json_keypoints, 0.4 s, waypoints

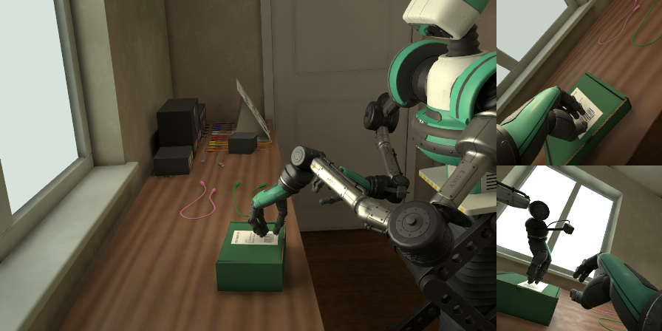R 333 -131 899, 88 20 -43, 46 -16 87, 21, tips 15 29 125, 24 65 126, 6 65 125, -10 40 66, -21 39 59. L 477 -23 855, 0 -1 -100, -92 39 0, 12, tips 15 -34 124, 21 -61 126, 4 -60 126, -12 -60 122, -27 -62 109. Base. Camera 540 1096 1371, -1 -96 -30, -100 3 -5
{"right": {"points": [227.4, -155.7, 950.0, 323.5, -127.8, 880.6, 342.5, -134.6, 916.5], "thumb": [14.9, 28.5, 124.5], "index": [23.9, 64.8, 125.9], "middle": [6.3, 64.5, 125.3], "ring": [-9.6, 40.2, 65.9], "little": [-21.0, 39.5, 59.3]}, "left": {"points": [477.6, -22.3, 975.3, 462.5, -17.3, 855.3, 491.8, -29.6, 855.3], "thumb": [15.4, -33.8, 124.1], "index": [20.9, -61.0, 126.3], "middle": [3.6, -60.3, 125.7], "ring": [-12.5, -60.2, 121.6], "little": [-27.5, -62.1, 109.4]}, "base": [0.0, 0.0, 0.000]}

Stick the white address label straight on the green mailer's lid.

{"right": {"points": [227.2, -155.6, 950.0, 323.4, -127.8, 880.7, 342.3, -134.5, 916.4], "thumb": [15.0, 28.2, 124.5], "middle": [6.6, 64.6, 125.1], "ring": [-9.7, 40.2, 65.5], "little": [-20.7, 39.5, 59.4]}, "left": {"points": [470.0, -21.8, 961.8, 454.8, -16.7, 841.9, 483.7, -28.8, 841.8], "thumb": [15.5, -33.7, 124.1], "index": [20.9, -59.5, 125.8], "middle": [3.5, -60.0, 125.5], "little": [-27.4, -61.6, 108.7]}, "base": [-0.1, 0.1, 0.000]}
